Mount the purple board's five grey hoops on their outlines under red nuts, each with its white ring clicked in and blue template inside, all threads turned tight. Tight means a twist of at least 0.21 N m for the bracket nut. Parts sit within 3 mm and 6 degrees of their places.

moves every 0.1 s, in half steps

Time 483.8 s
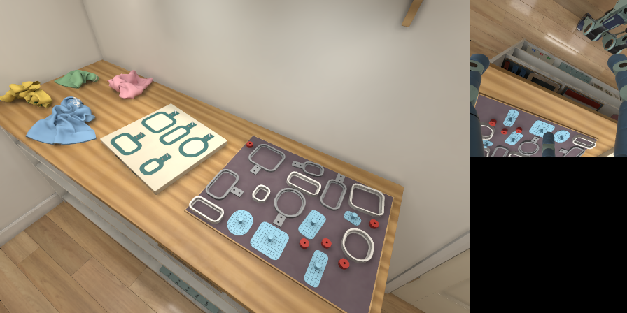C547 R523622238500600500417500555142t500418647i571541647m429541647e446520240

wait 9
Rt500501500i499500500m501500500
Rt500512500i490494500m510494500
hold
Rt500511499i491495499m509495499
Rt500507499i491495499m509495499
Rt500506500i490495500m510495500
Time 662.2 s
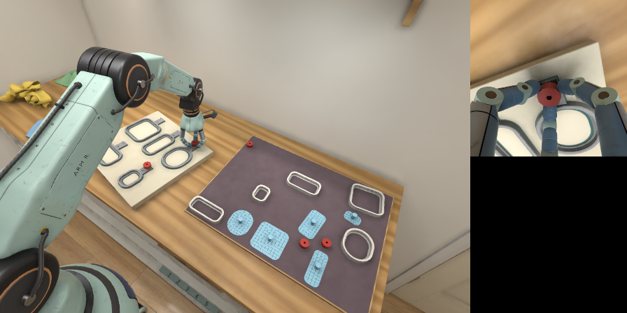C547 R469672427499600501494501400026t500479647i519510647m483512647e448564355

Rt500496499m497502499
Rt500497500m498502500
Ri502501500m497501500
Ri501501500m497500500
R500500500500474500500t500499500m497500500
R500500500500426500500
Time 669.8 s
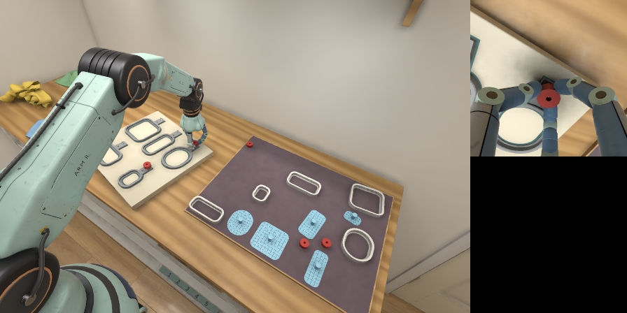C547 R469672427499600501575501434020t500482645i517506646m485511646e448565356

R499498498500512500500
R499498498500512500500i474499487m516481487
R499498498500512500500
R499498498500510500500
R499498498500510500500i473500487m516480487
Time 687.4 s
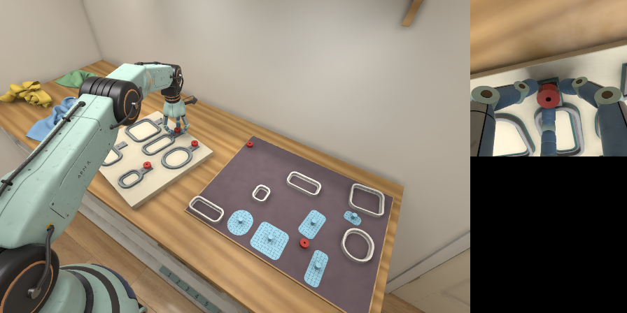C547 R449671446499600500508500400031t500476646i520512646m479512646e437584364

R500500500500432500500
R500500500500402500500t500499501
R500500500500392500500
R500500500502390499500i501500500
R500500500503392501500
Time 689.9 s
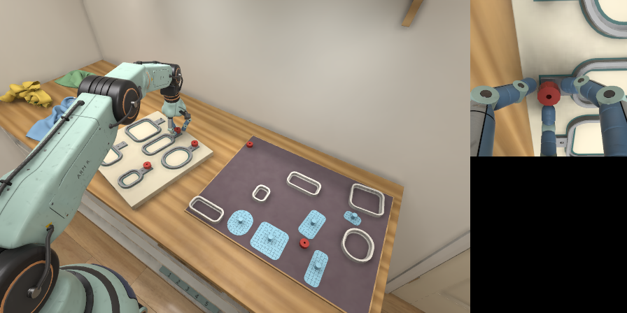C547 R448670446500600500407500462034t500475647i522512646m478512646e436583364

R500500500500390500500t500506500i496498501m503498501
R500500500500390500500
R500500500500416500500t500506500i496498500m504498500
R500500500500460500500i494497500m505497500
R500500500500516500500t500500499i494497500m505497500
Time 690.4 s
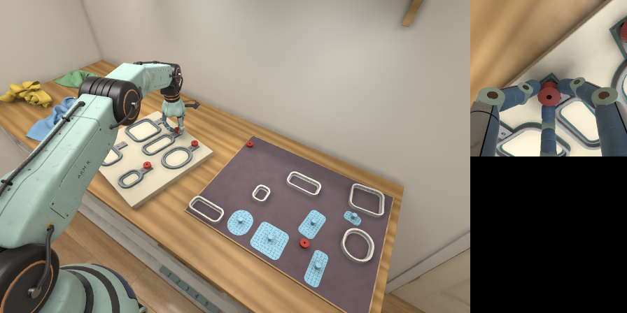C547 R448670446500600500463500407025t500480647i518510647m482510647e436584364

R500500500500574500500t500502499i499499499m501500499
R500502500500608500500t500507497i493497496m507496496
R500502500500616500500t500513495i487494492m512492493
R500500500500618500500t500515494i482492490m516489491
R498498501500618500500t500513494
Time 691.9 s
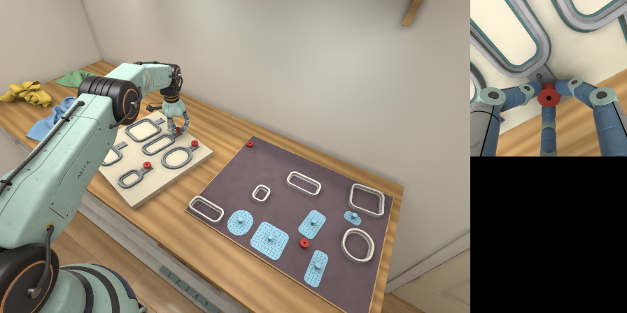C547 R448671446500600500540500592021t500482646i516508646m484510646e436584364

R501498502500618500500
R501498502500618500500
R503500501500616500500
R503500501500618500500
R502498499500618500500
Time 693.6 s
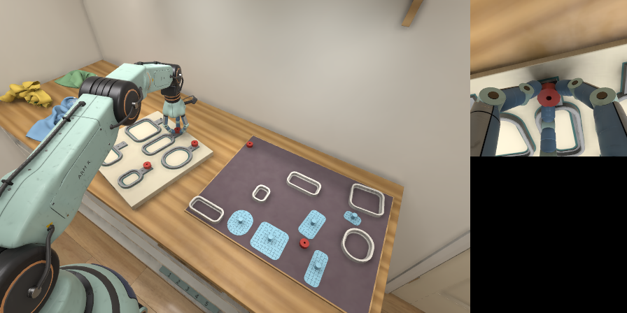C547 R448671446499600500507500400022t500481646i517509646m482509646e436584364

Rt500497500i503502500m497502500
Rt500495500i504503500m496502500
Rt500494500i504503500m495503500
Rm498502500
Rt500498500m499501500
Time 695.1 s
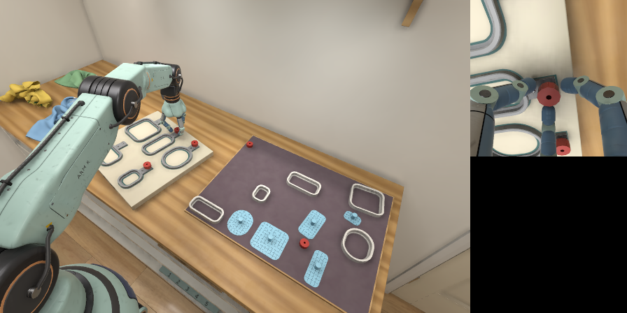C547 R448671446499600500598501521035t500474647i522512647m478513646e436583364

R500500500500392500500
R500500500500392500500
R500500500502392499500
R500500500501392502500
R500500500500390500500
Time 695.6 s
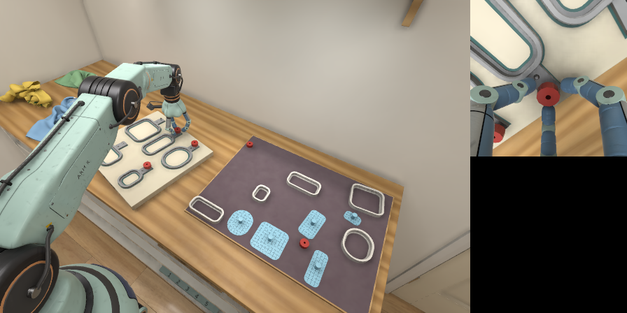C547 R448671446499600500532500595035t500474647i522512647m478513646e436584364

R500500500500390500500
R500500500500390500500
R500500500500392500500
R500500500500392500500
R500500500500390500500
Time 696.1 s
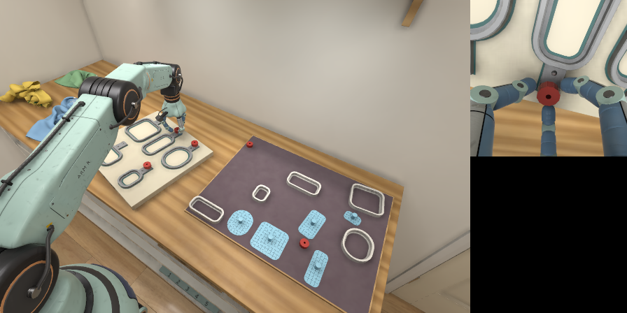C547 R448671446499600500434500575035t500474647i522512647m478513646e436584364

R500500500500390500500
R500500500501392502500
R500500500501392502500
R500500500502390499500
R500500500502392499500
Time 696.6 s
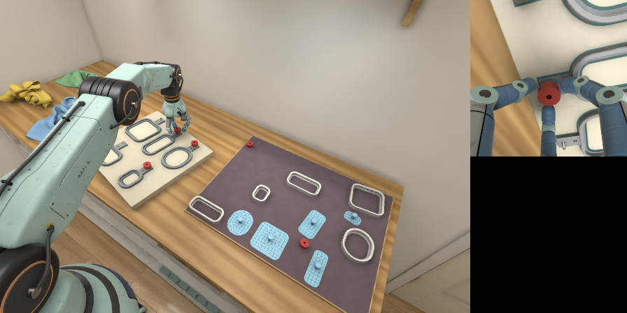C547 R448671446499600500402499481035t500474647i522512647m478513646e436584364

R500500500500392500500
R500500500500390500500t500505500i496498500m504498500
R500500500502390499500
R500500500503400501500t500505500i496498500m504498500
R500500500500438500500t500505500i496498500m504498500
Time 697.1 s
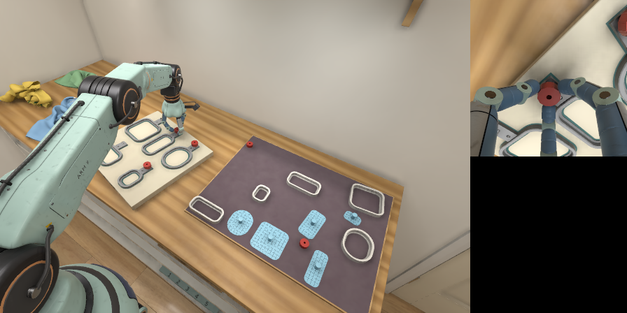C547 R448671446499600500460500409026t500479647i518510647m482511647e436583364

R500500500500486500500t500505500i496498500m504498500
R500500500500546500500t500501500i496497500m501500500
R500500500500594500500t500504498i494496497m506497497
R500502500498614501500t500509496i488494494m511493494
R500500500498618501500t500514493i483492490m516490491
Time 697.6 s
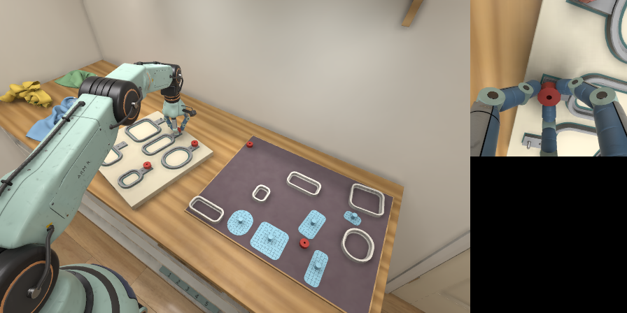C547 R448671446499600500412499453022t500481647i517509647m484510646e436584364

R500500500500618500500
R499500498500616500500
R497498499498616501500i483492491m514491492
R498498501498620501500
R498500501499618498500
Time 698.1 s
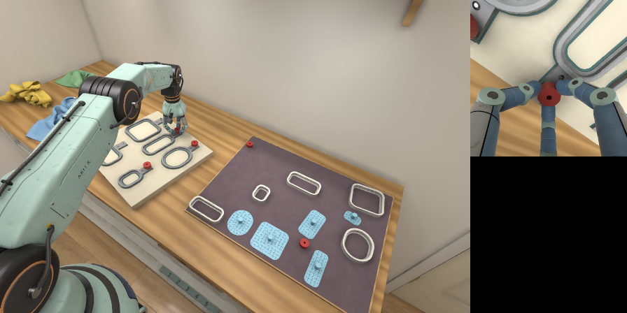C547 R448671446499600500419499559021t500482646i517509646m484509646e436584364

R498498501499616498500
R498498501500618500500
R498500501501618502500
R498500501500618500500
R498498501498618501500
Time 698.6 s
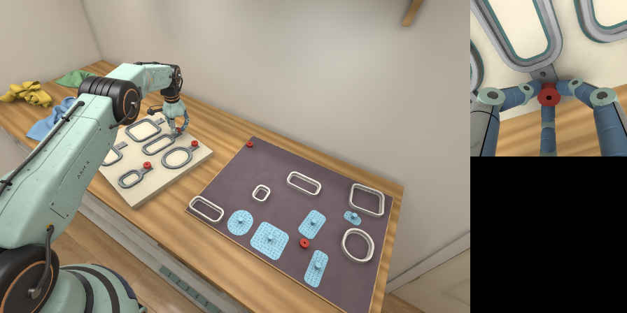C547 R448671446500600500518500598021t500482646i516509646m483509646e436584364

R499498503500618500500
R501500502500616500500
R500500500500618500500
R501500502500618500500
R501500502500618500500
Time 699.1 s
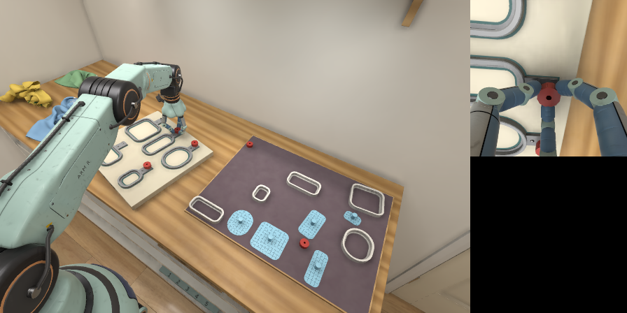C547 R448671446499600500596501527021t500482646i516509646m483509646e436584364

R500498500500616500500
R500500500500618500500
R501500502500618500500
R501498502500620500500
R500500500500616500500
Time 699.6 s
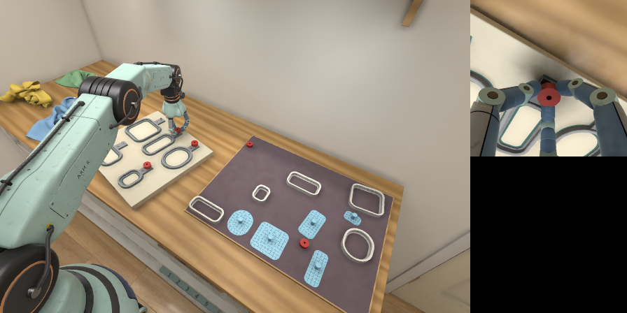C547 R448671446499600501566501425021t500482646i516509646m483509646e436584364

R500500500500618500500
R500500500498610501500
R500500500498568501500
R500500500500524500500
Rt500511495i486493493m512494494
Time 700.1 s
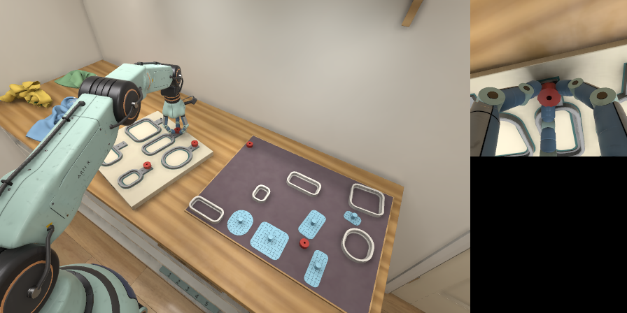C547 R448671446499600501508501400021t500482646i516509646m483509646e436584364

Rt500509496i489494494m510495495
Rt500507497i491496496m508497497
Rt500502499i497498499m503499499
Rt500499500i501500500m499500500
Rt500497500i502501500m497501500
Rt500495500i504502500m496502500
R500500500
Ri503502500
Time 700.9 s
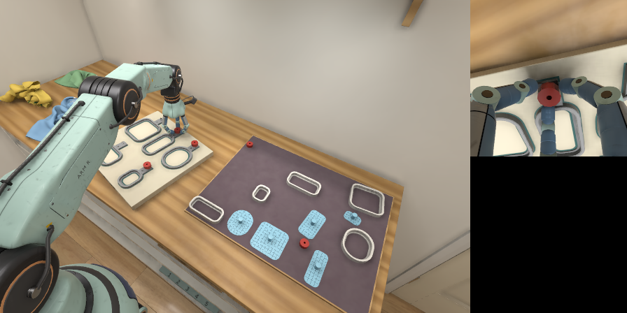C547 R448671446499600501508501400031t500476646i521511647m479511646e436584364

Rm499501500
R500500500500492500500t500499500
R500500500500450500500m499501500
R500500500500406500500t500499500
R500500500500386500500
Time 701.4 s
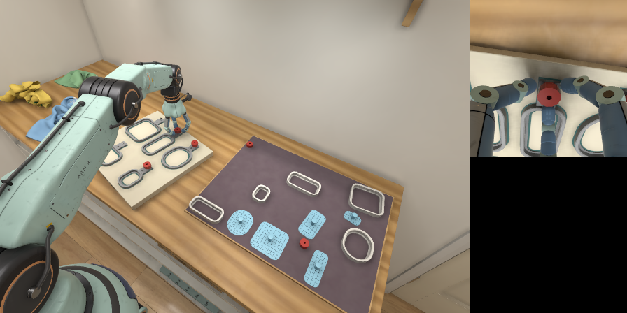C547 R448671446499600500554501416034t500475646i522512647m478512646e436584364

R500500500502382499500
R500500500502384499500
R500500500500384500500
R500500500500382500500
R500500500500382500500
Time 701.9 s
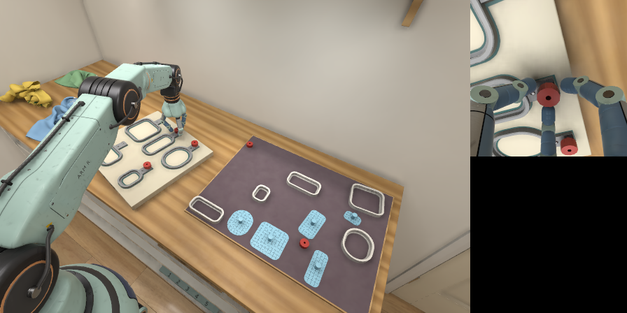C547 R448671446500600500599500511034t500475646i522512647m478512646e436584364

R500500500500382500500
R500500500501382502500
R500500500501382502500
R500500500500382500500
R500500500500382500500
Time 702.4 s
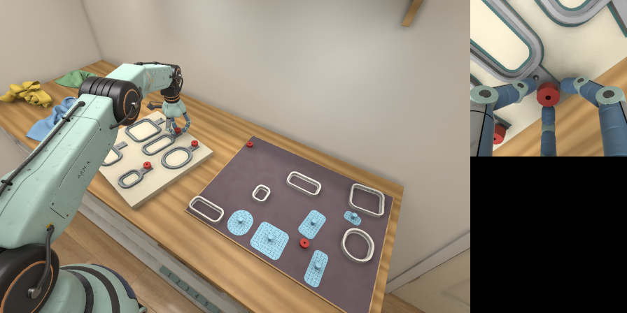C547 R448671446499600500533500594034t500475646i522512647m478512646e436584364

R500500500500382500500
R500500500502382499500
R500500500502382499500
R500500500500382500500
R500500500500384500500
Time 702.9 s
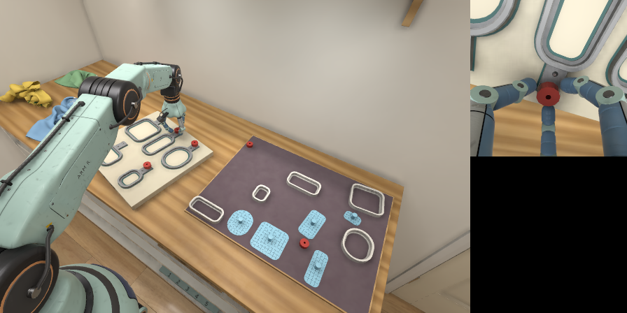C547 R448671446499600500429499571034t500475646i522512647m478512646e436584364

R500500500500382500500
R500500500500382500500
R500500500500382500500
R500500500500384500500
R500500500502384499500
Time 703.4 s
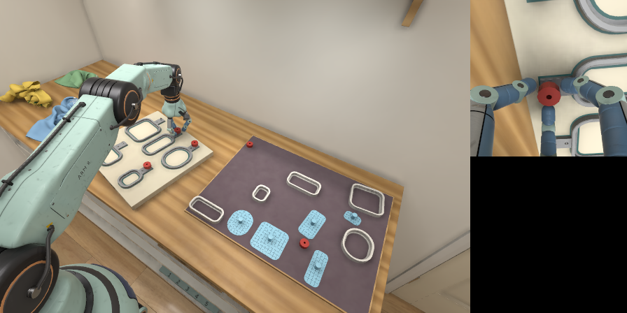C547 R448671446499600500405499468034t500475646i522512647m478512646e436585364

R500500500503382501500t500505500i496498500m504498500
R500500500500382500500
R500500500500392500500t500505500i496498500m504498500
R500500500500432500500t500505500i495498500m504498500
R500500500500484500500t500505500i498499500m504498500
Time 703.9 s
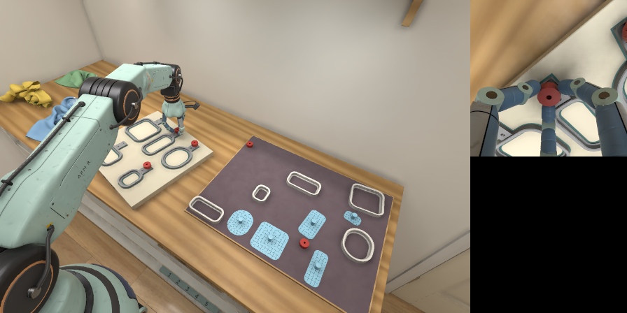C547 R448671446500600500462500407024t500481647i518511647m482510647e436584364

R500500500500546500500t500499500i500499500m502499500
R500500500500594500500t500504498i494495497m506497497
R500502500500612500500t500509495i486492493m511492493
R500500500500618500500t500514493i482491490m515489490
R500500500500618500500i483492491m514490492
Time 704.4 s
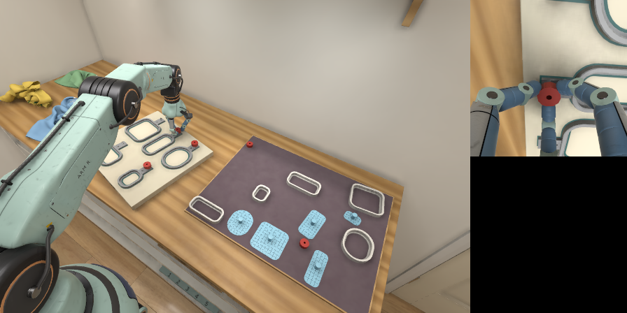C547 R448671446499600501404500474021t500482646i517509646m484509645e436584364

R500500500498618501500t500513494
R500498500498618501500m514492493
R500498500500616500500
R499498498500618500500
R498498501498618501500
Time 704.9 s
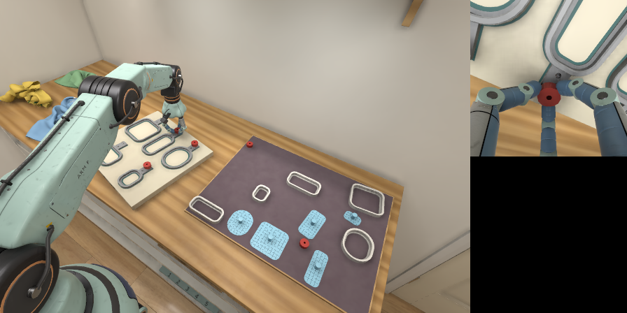C547 R448671446499600500434499575021t500482646i516509646m484509646e436583364

R498500501498616501500
R498498501500618500500
R498498501500618500500
R498500501500618500500
R498500501500618500500
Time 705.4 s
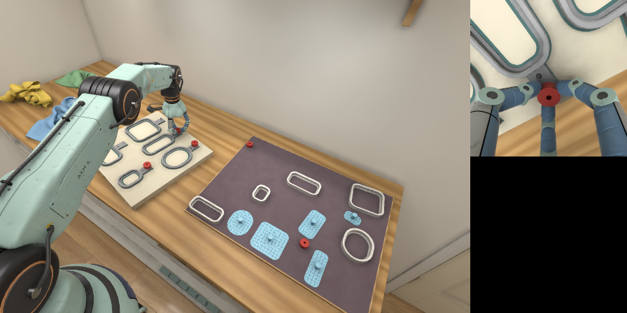C547 R448671446500600500539500592021t500482646i516509646m484509646e436584364

R498498501498618501500
R498498501498618501500
R499500503500616500500
R499500503500618500500
R501498502500618500500
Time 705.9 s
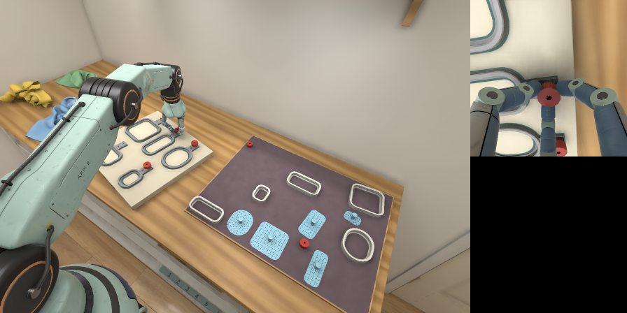C547 R448671446499600500600501505021t500482646i516510646m484509646e436584364

R501500502500618500500
R501500502500618500500
R501500502500618500500
R501500502499618498500
R500500500499618498500
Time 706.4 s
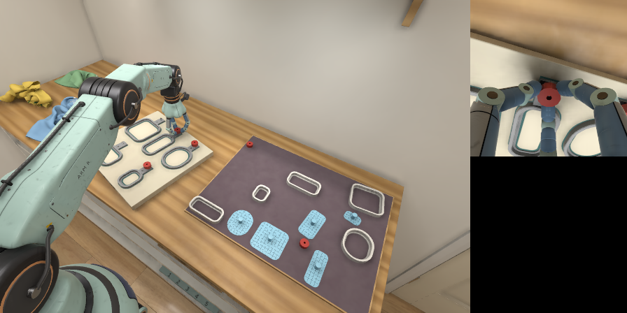C547 R448671446500600500548500412021t500482646i516510646m484509646e436584364

R500500500500608500500
R500500500500568500500
hold
R500500500500504500500t500510496i487493494m511492494
Rt500508497i489494495m509494496
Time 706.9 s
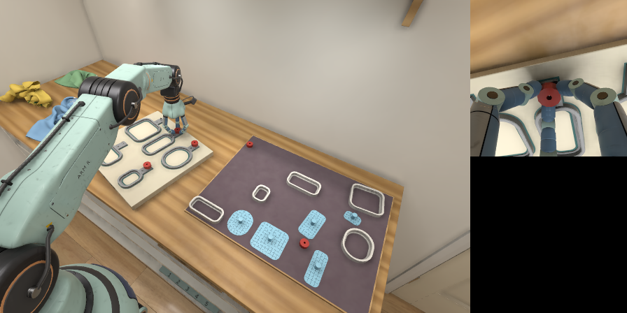C547 R448671446500600500508500400021t500482646i516510646m484509646e436584364

hold
Rt500507497i492496496m507495496
Rt500502499i497498499m503498499
Rt500499500i501501500m499500500
Rt500497500i503502500m497501500
Rt500495500i504502500m496502500
hold
Rm498502500
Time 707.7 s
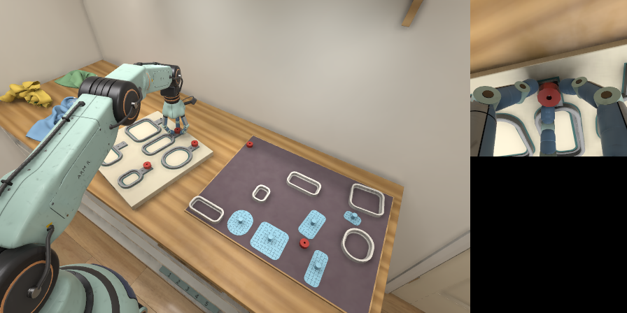C547 R448671446500600500508500400030t500477646i520512647m480511646e436584364

Ri502501500m499502500
R500498500500492500500t500499500
R500498500500450500500m499501500
R500500500500408500500
R500502500500390500500
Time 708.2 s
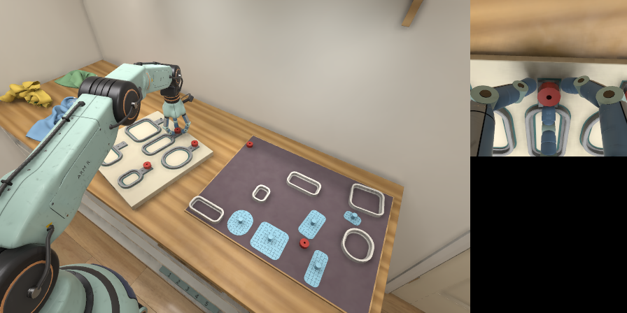C547 R448671446500600500543500410034t500475646i522513647m478512646e436584364

R500500500500384500500
R500500500501384502500
R500500500501386502500
R502500499500384500500
R500500500502384499500
